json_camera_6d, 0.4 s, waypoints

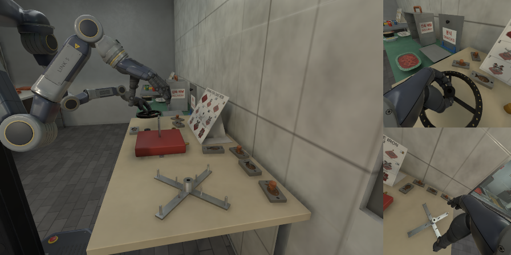R -134 -85 610, 10 90 43, 99 -11 2, 96, tips 15 -12 123, 21 106 124, 4 106 125, -13 107 122, -28 104 102. L -307 -113 1357, 58 81 13, -22 31 -92, 22, tips 12 -28 124, 25 -65 125, 5 -65 125, -10 -42 56, -22 -42 51. Base. Camera 443, 0 -95 -33
{"right": {"position": [-0.134, -0.085, 0.610], "rotation": [-0.063, -0.427, 0.902, 0.993, -0.114, 0.016], "gripper": 0.096, "thumb": [0.015, -0.012, 0.123], "index": [0.021, 0.106, 0.124], "middle": [0.004, 0.106, 0.125], "ring": [-0.013, 0.107, 0.122], "little": [-0.028, 0.104, 0.102]}, "left": {"position": [-0.307, -0.113, 1.357], "rotation": [0.786, -0.504, -0.358, -0.221, 0.311, -0.924], "gripper": 0.022, "thumb": [0.012, -0.028, 0.124], "index": [0.025, -0.065, 0.125], "middle": [0.005, -0.065, 0.125], "ring": [-0.010, -0.042, 0.056], "little": [-0.022, -0.042, 0.051]}, "base": [0.000, 0.000, 0.000]}

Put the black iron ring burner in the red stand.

{"right": {"position": [-0.134, -0.085, 0.610], "rotation": [-0.064, -0.427, 0.902, 0.993, -0.116, 0.016], "gripper": 0.096, "thumb": [0.015, -0.012, 0.123], "index": [0.021, 0.106, 0.124], "middle": [0.004, 0.106, 0.125], "ring": [-0.013, 0.107, 0.122], "little": [-0.028, 0.104, 0.102]}, "left": {"position": [-0.283, -0.147, 1.267], "rotation": [0.774, -0.470, -0.425, -0.309, 0.307, -0.900], "gripper": 0.007, "thumb": [0.021, -0.057, 0.113], "index": [0.021, -0.049, 0.120], "middle": [0.005, -0.050, 0.119], "ring": [-0.011, -0.043, 0.055], "little": [-0.021, -0.041, 0.052]}, "base": [0.000, 0.000, 0.000]}
